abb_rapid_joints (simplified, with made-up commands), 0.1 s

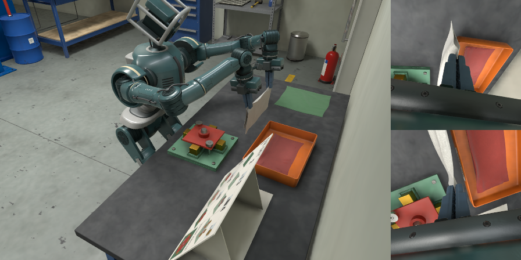R joints 102 18 -76 82 -88 98 -22, 510 -26 206, 19 13 -97, 98 -5 18, 3. L joints 97 40 -70 90 -87 102 -39, 516 185 206, 17 -13 -98, 98 1 17, 3. Torso joints 318. Base. Camera 884 -1000 819, -44 68 -58, 84 54 -1
T_ROB_R: MoveAbsJ [101.6,17.8,-75.9,82.3,-88.2,97.7,-22.0], v10, fine, tool0;
T_ROB_R: g_MoveTo 2.5;
T_ROB_L: MoveAbsJ [97.4,40.2,-70.1,89.8,-87.1,102.3,-39.3], v10, fine, tool0;
T_ROB_L: g_MoveTo 2.8;
Set_torso [318.4];
Set_base [0.0,0.0,0.0];

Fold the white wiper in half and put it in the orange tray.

T_ROB_R: MoveAbsJ [101.4,20.2,-76.2,80.4,-90.2,96.2,-26.8], v200, fine, tool0;
T_ROB_R: g_MoveTo 4.8;
T_ROB_L: MoveAbsJ [97.7,35.8,-71.0,86.0,-90.5,100.0,-39.1], v200, fine, tool0;
T_ROB_L: g_MoveTo 5.3;
